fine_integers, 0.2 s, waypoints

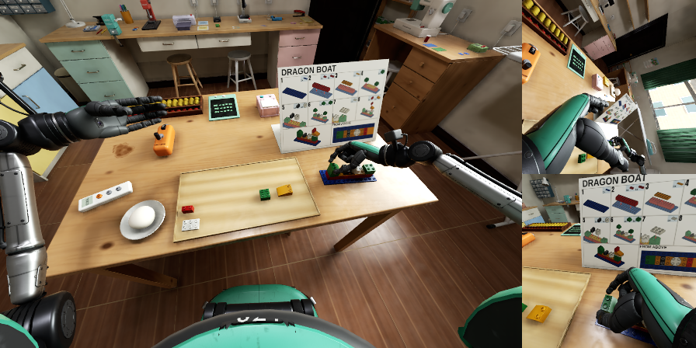R 510 -264 69, -7 63 -77, 100 5 -5, 22, tips 18 21 124, 17 72 125, 6 44 64, -10 43 57, -22 41 52. L 498 239 300, 0 -99 13, -93 5 37, 96, tips 15 12 123, 21 -106 124, 4 -106 125, -13 -107 122, -28 -104 102. Base. Head -2 44. Camera 142 -3 512, 61 -2 -79, -3 -100 0
51028,-26415,6884,-17775,-18319,-5849,2191,1823,2107,12393,1659,7156,12479,637,4441,6380,-1010,4269,5674,-2182,4140,5167,49753,23942,29991,12552,-8523,9632,9600,1504,1197,12309,2112,-10565,12424,398,-10618,12530,-1256,-10691,12154,-2812,-10438,10221,0,0,0,-329,7743

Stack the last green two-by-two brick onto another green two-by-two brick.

50218,-24213,8429,-17770,-18322,-5835,2548,1523,1907,12393,1459,7456,12479,637,4441,6981,-1010,4069,6275,-2082,3940,5767,49712,23964,29982,12547,-8515,9633,9600,1503,1195,12310,2112,-10563,12425,398,-10616,12531,-1257,-10692,12153,-2813,-10437,10222,7,-29,2,-419,7703
